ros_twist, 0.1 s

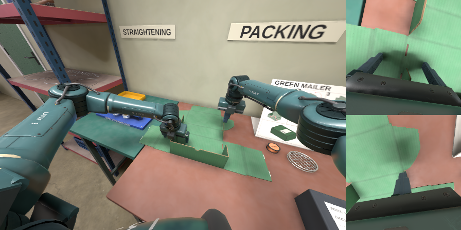R 655 -96 75, 11 0 -99, -4 -100 0, 0. L 504 134 17, 34 -1 -94, -3 -100 0, 106. Base. Camera 109 26 452, 78 24 -58, 30 -95 0

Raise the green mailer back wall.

right_twist: {linear: {x: 0.000, y: 0.000, z: 0.000}, angular: {x: 0.00, y: 0.00, z: 0.00}}
right_gripper: {position: 0.000}
left_twist: {linear: {x: 0.000, y: 0.000, z: 0.000}, angular: {x: 0.00, y: 0.00, z: 0.00}}
left_gripper: {position: 0.106}
cmd_vel: {linear: {x: 0.000, y: 0.000}, angular: {z: 0.00}}
